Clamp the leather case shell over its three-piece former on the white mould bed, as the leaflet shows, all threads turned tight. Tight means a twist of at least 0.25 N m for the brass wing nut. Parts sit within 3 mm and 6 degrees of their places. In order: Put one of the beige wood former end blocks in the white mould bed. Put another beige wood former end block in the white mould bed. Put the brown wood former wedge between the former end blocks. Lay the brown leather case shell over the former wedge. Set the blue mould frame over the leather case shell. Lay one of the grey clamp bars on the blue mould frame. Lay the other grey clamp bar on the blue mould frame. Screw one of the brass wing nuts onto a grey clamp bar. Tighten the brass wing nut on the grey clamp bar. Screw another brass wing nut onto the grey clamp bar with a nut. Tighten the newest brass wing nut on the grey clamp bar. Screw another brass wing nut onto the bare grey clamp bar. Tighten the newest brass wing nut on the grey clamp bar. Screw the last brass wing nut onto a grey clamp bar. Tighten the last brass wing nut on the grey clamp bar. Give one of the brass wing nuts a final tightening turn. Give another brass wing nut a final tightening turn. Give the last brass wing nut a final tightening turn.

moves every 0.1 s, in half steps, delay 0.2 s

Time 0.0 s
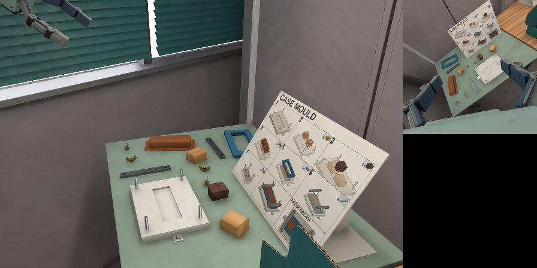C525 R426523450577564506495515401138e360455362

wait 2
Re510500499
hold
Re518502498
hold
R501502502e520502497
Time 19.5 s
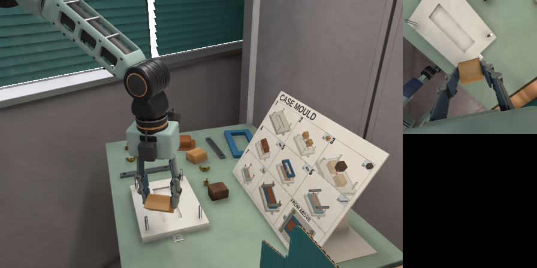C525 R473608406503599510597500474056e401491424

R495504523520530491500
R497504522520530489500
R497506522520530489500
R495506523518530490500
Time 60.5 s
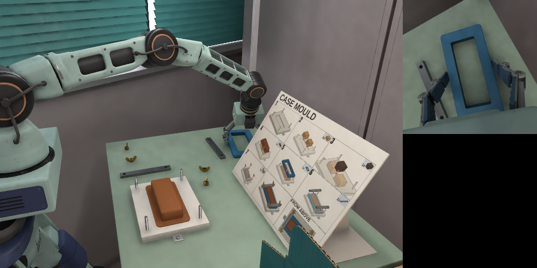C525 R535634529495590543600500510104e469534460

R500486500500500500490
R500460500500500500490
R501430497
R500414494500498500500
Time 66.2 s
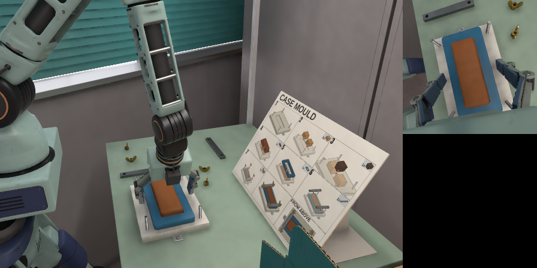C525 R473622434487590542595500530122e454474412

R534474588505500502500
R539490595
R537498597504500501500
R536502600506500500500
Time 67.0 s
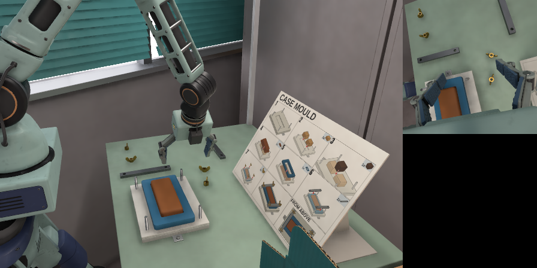C525 R486615469485588545595501531122e453477427

R539502596504500501500
R538504599506500500500
R539504596
R537502597506502498500
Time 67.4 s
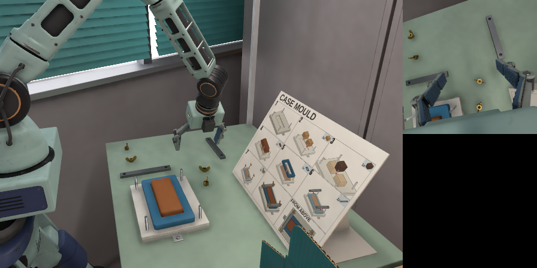C525 R495615490483587547595501531122e457484437

R537504597506500500500
R535510590
R531514578504502499500
R521518562504502499500
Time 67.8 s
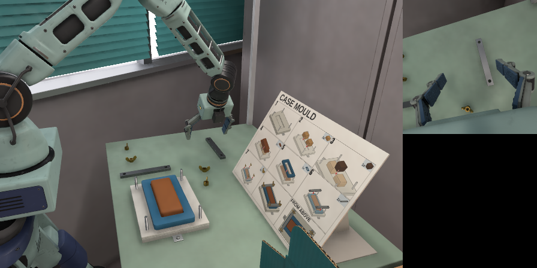C525 R503616514482585550595501532122e461497449

R514524540
R508522523
hold
hold
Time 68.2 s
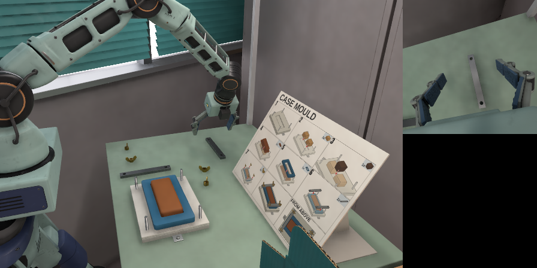C525 R507621526482584551595501532122e462506454

hold
hold
R499518504502500499460
R499534509502500499460
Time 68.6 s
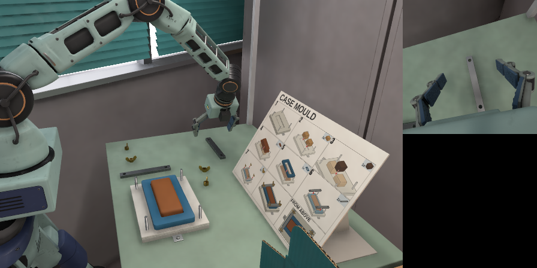C525 R508622526483584551595500531122e463505454

R499540509500500500460
R499536509500502500460
R499530509500502500460
R498522507500500500460
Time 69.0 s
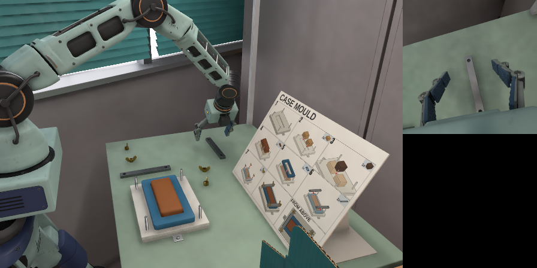C525 R507628528483584552595500531093e464511456

R499510503502500499473
hold
hold
hold
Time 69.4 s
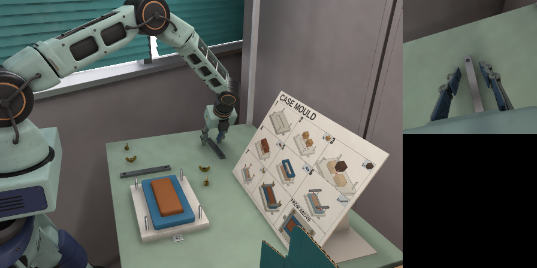C525 R507632529483584552595500531044e465513456

R501502502500500500460
R501502502500500500460
R500502500500500500461
R500502500
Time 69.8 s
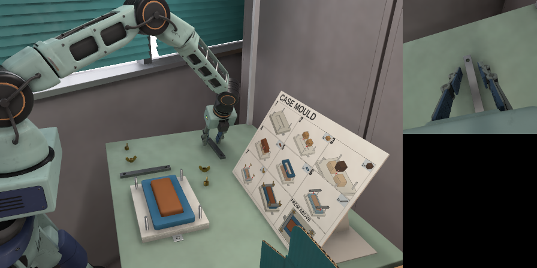C525 R507632529483583553595500531039e465513456

hold
hold
R500486500
R501460497
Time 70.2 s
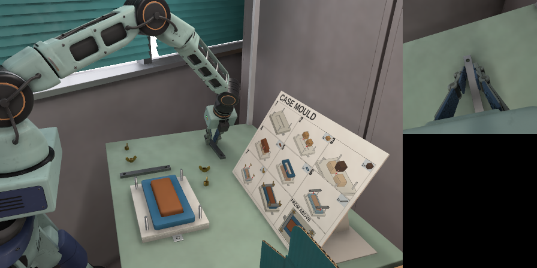C525 R507632529483583553595500531019e465513456

R502438487499508498500
R502428470497520499500
R504434450500530500500
R507444434501534502500
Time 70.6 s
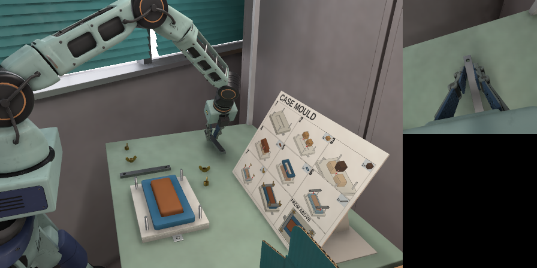C525 R507625528485583553596500528019e463507455

R507456422501536502500
R508464417498536501500
R508470417498536501500
R508470419498536501500
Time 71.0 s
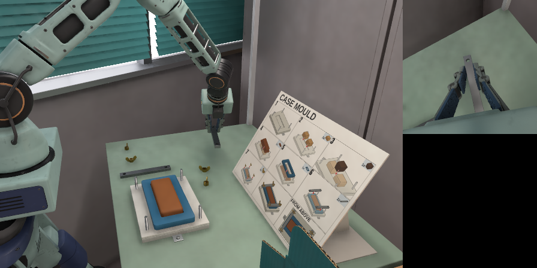C525 R509612512501583556600500500019e456487443

R508472417498534501500
R507472415498534501500
R508474419500534500500
R508478430500530500500
